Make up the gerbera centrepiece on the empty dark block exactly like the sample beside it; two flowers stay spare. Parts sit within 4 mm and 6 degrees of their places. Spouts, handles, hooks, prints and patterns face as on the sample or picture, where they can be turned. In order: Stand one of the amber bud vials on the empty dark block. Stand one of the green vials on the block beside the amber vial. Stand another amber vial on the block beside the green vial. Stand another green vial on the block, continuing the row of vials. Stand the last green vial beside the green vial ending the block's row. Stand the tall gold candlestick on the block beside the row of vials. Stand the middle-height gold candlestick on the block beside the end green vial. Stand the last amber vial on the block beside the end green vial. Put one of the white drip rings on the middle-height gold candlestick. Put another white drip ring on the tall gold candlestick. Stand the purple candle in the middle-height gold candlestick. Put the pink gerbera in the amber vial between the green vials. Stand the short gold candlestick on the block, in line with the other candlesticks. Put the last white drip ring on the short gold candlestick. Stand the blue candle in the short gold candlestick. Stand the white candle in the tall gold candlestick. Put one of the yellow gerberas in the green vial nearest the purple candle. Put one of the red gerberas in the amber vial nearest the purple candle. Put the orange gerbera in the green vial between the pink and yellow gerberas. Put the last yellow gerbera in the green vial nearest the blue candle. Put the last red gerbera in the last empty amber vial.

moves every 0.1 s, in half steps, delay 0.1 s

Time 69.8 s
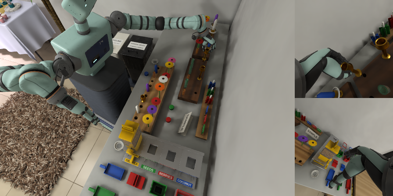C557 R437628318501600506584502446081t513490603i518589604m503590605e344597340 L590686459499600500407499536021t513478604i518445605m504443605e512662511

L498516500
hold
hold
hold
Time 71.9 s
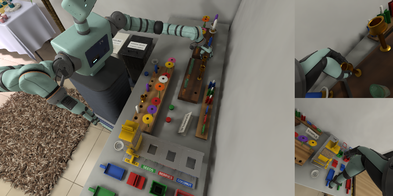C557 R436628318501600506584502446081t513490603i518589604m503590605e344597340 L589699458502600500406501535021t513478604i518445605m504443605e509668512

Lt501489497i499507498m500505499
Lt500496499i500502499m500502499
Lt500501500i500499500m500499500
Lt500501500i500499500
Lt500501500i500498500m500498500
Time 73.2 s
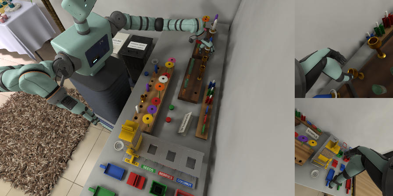C557 R436628318501600506584502446081t513490603i518589604m503590605e344597340 L583681453502600501410502544041t512488604i518434605m504434606e511662513

L416452459500528502500
L407464464498528502500
L404472469498526502500
L401478475500524502500
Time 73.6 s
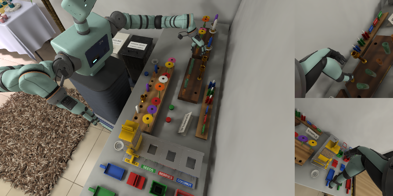C557 R436628318501600506584502446081t513490603i518589604m503590605e344597340 L564673445502600500421502561041t512488604i518434605m504434606e511660517

L398482480500522502500e491500520
L394488485499522504500e491502520
L393494489499522504500
L395502493500520502500
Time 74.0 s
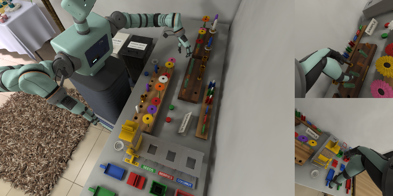C557 R436628318501600506584502446081t513490603i518589604m503590605e344597340 L538670441502600500433501575041t512488604i518434605m504434606e508659523

L396508494500518502500
L396516496501518504500e490508514
L398526498499518504500
L403540499498516502500
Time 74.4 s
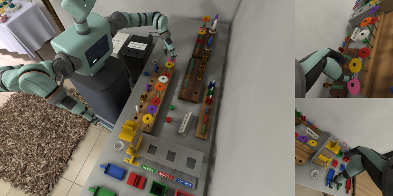C557 R436628318501600506584502446081t513490603i518589604m503590605e344597340 L519674440501600500443501582041t512488604i518434605m504434606e506660527

L411550502500512502500
L436548502500510502500e483540505
L458544503e480544501
L466544501500506502500e472568490
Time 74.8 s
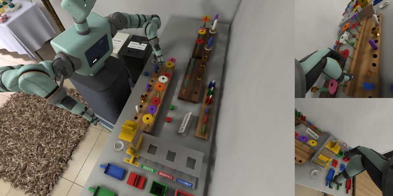C557 R436628318501600506584502446081t513490603i518589604m503590605e344597340 L505685440501600500448501586041t512488604i518434605m504434606e502668529

L470546501500506502500e438636457
L478556502e413648453
L484560503e420598479
L488548502e445550497
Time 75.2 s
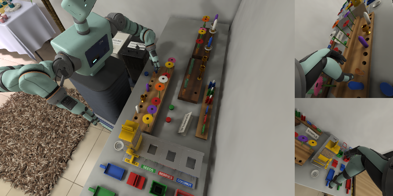C557 R436628318501600506584502446081t513490603i518589604m503590605e344597340 L499699440500600500451500587041t512488604i518434605m504434606e486693522

L494532503e468526501
L500514502
L500502500500502500500
hold
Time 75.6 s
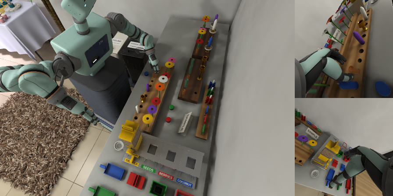C557 R436628318501600506584502446081t513490603i518589604m503590605e344597340 L499702440500600500451500587041t512488604i518434605m504434606e482697523

hold
L498510502t500495500i500504500m500505500
L498524502500498500500t500490500i500509500m500510500
L498528502t500488500i500512500m500513500
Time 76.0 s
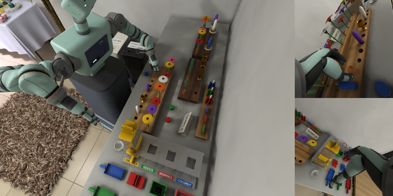C557 R436628318501600506584502446081t513490603i518589604m503590605e344597340 L499705440500600500451500587033t512484604i518437605m504438606e480698523

L498528502t500489500i500512500m500512499
L498526500t500491500i500506500m500506499
L498524502t500497500i500505500m500504500
L500514502t501499499i500503499m500501500
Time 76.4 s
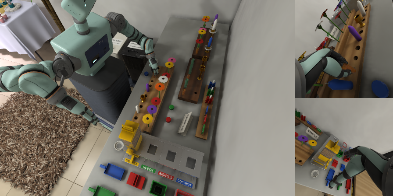C557 R436628318501600506584502446081t513490603i518589604m503590605e344597340 L499711440500600500451500587015t512475605i518447606m504448605e475701524

Lt501494498i500506498m500502499
Lt502488496i500508497m500503498
hold
Lt502487496i499509497m500504499
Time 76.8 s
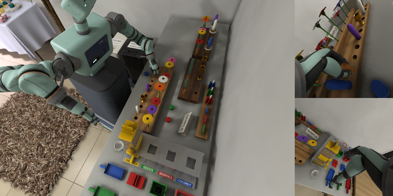C557 R436628318501600506584502446081t513490603i518589604m503590605e344597340 L499712440500600500451500587013t513474604i518448605m504450605e474701524

L498496502
L498484502e505500493
L498468502
L498454500
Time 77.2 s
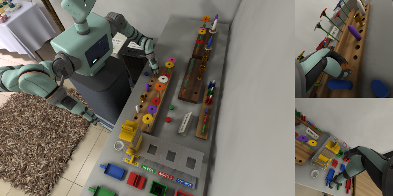C557 R436628318501600506584502446081t513490603i518589604m503590605e344597340 L499709440500600500451500587012t513474604i517448605m504450605e476701524

L500444502
L503450504
L503458504e528486487
L502462502e501518457
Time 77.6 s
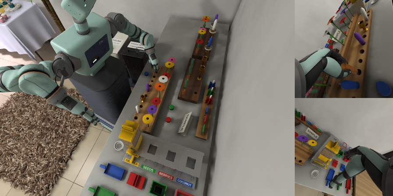C557 R436628318501600506584502446081t513490603i518589604m503590605e344597340 L500697441500600500451500587012t513474604i517448605m504450605e484696522

L502462502e453572386
L506464501500498500500e447572373
L511458502e509506444
L520434513502496498500e590430530
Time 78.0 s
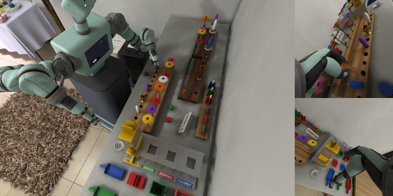C557 R436628318501600506584502446081t513490603i518589604m503590605e344597340 L502688441500600500450500586012t513474604i517448605m504450605e480704504

L536418525500492500500e615388571
L558424531500488500500e587396561
L572436535500484500500e546430537
L581456538498482500500e519466519
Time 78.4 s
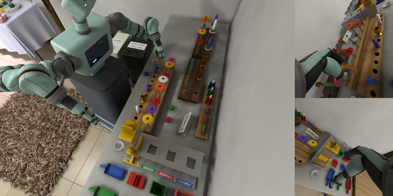C557 R436628318501600506584502446081t513490603i518589604m503590605e344597340 L513675446500600500443500582012t513474604i517448605m503450605e499684516

L588472541500482500500e505490505
L592490542500482500500e499506494
L592502542500480498500e496506499
L592512544500480498500e495508497
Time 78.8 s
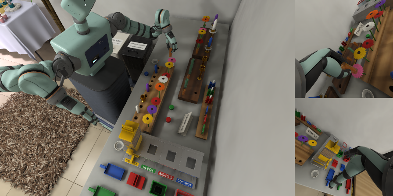C557 R436628318501600506584502446081t513490603i518589604m503590605e344597340 L533672455499600499432500573012t513474604i517448605m503450605e499683517

L592514544502480498500e497514482
L590522542502480498500e499520466
L588528541502482498500e498522460
L587534539502482498500t500488496
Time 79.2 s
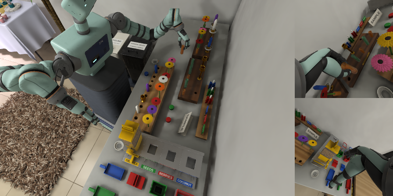C557 R436628318501600506584502446081t513490603i518589604m503590605e344597340 L556677465499600499421500562012t513474604i517448605m503450605e499686512

L583542537502482498500
L574554535502484498500
L564562530502486498500
L546566521502490498500
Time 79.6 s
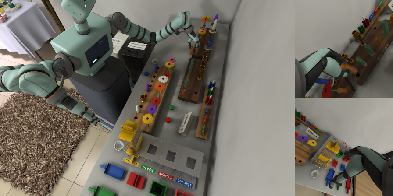C557 R436628318501600506584502446081t513490603i518589604m503590605e344597340 L570688472499600499415499553012t512474604i517448605m503450605e499688507

L526564512502494498500
L511550506
L501534504
L498516500
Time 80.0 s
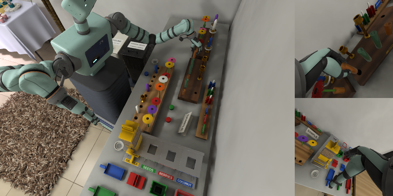C557 R436628318501600506584502446081t513490603i518589604m503590605e344597340 L574699473499600500414500551012t512474604i517448605m503450605e496691507

L498502500
hold
hold
L498506500499500496500
L498516500497500492500
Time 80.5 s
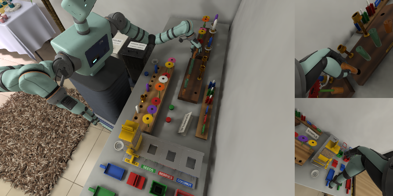C557 R436628318501600506584502446081t513490603i518589604m503590605e344597340 L574701473501600500414501551012t512474604i517448605m503450605e495692507

L498522500t502488497
L498522500e491512491
L498522500
L498522500
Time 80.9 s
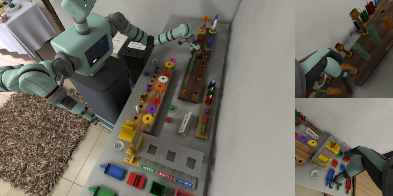C557 R436628318501600506584502446081t513490603i518589604m503590605e344597340 L574706473503600498414503551012t512474604i517448605m503450605e492695507

L498520500
L498516500
hold
L498500502
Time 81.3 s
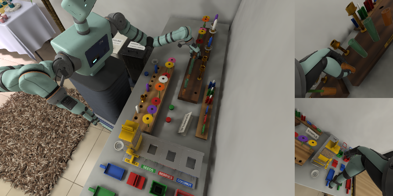C557 R436628318501600506584502446081t513490603i518589604m503590605e344597340 L574710473503600498414503551012t512474604i517448605m503450605e491696507

hold
hold
Lt502491498i500507498m500503499
L498496500t501497499i500502499m500501499
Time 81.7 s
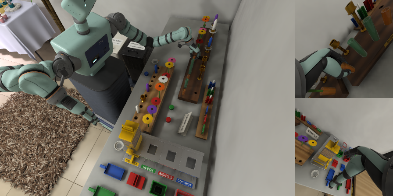C557 R436628318501600506584502446081t513490603i518589604m503590605e344597340 L574710473503600499414503551013t512475604i518448605m503450605e491696507

Lt500501500i500499500m500499500
Li500499500m500498500
Lt500502500i500498500m500498500
L498494502t500502500i500498500m500497500
L498484502t500506500i500494500m500493500
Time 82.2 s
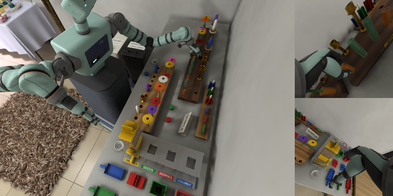C557 R436628318501600506584502446081t513490603i518589604m503590605e344597340 L574710473503600499414503551017t512477604i518446605m503448605e491696507

L498470502t500511500i500490500m500487500
L498452500t500515500i500485500m500484500
L494438501t500517500i500483500m500482500
L484426503t500518500i500482500m500482500
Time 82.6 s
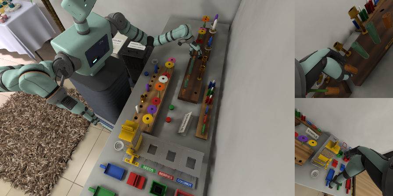C557 R436628318501600506584502446081t513490603i518589604m503590605e344597340 L574700473503600498414503551048t512491605i518430606m503430605e494693507

L472424501t500514500i500486500m500486500
L452444502500500502500e501498504
L432472503e481516509
L417502501501500504500e460532519
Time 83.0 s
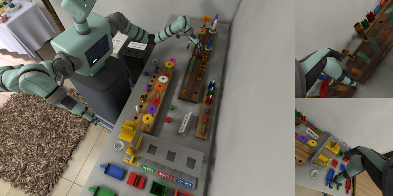C557 R436628318501600506584502446081t513490603i518589604m503590605e344597340 L564689473503600499414503551076t512505605i518416606m503417605e493693509

L409524502e445540523
L409540502501500504500e435546523
L413550502e428546520
L421558501501500504500e421544513
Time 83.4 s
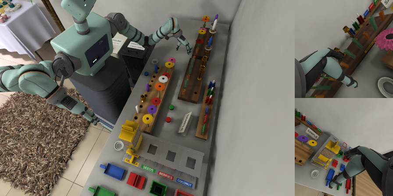C557 R436628318501600506584502446081t513490603i518589604m503590605e344597340 L547695474502600499414502551076t512505605i518416606m503416605e479702514

L429562501e418540507
L446564503e425534502
L466560501e439526498
L482546501500500502500
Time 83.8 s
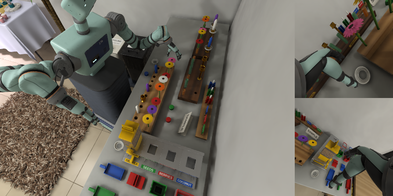C557 R436628318501600506584502446081t513490603i518589604m503590605e344597340 L534709474501600500414501550076t512505605i518416606m503416605e463710515

L492532501
L498516502
L500504502
hold
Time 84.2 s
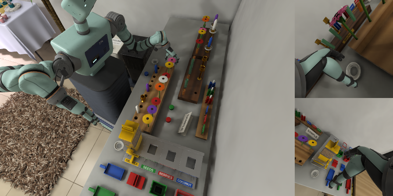C557 R436628318501600506584502446081t513490603i518589604m503590605e344597340 L533715474500600500414500550076t512505605i518416606m503416605e459711515

hold
hold
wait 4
L496508503t501495500i500505500m500505500
L497518505t501489500i500510500m500511500
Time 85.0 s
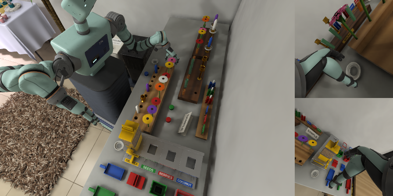C557 R436628318501600506584502446081t513490603i518589604m503590605e344597340 L532717474500600500414500550070t513503605i518419606m503419605e459711515

L497520505t500489500i500510500m500512500
L496520503t500490500i500510500m500512500
L498520500t500496500i500508500m500505500
L498516500t500496500i500503500m500504500
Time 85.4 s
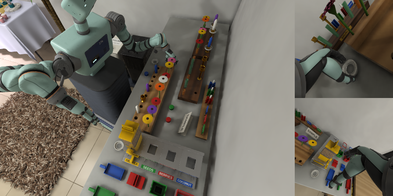C557 R436628318501600506584502446081t513490603i518589604m503590605e344597340 L532722474500600500414500550049t513492605i518431606m503431605e455712515

L498510502t500497500i500499500m500501500
Li500502500m500502500
Lt500494500i500506500m500504500
L500500502t500492499i500507499
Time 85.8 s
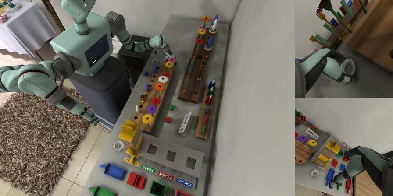C557 R436628318501600506584502446081t513490603i518589604m503590605e344597340 L532723474500600500414500550050t513493605i518430606m503431606e455712515

Lt500490499
Lt500488499i499506499m501505499
Lt501487499i499507499m501506499
L500494500t501486499i499508500
L500482500
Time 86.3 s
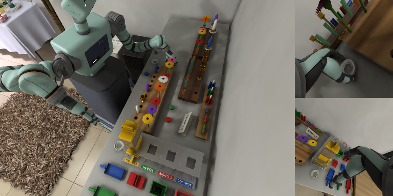C557 R436628318501600506584502446081t513490603i518589604m503590605e344597340 L532722474500600500414500550048t513493604i518431605m503431605e455712515

L502464502
L512442500e543490491
L527426494500498500500
L545422489500496500500
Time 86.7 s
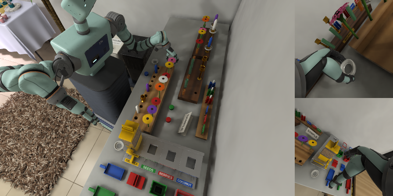C557 R436628318501600506584502446081t513490603i518589604m503590605e344597340 L537710473500600500413500550048t513493604i518431606m503431605e464710514

L557424487500494500500
L566430483500494500500
L570434483500494498500e584458466
L572436482500494498500e577454461
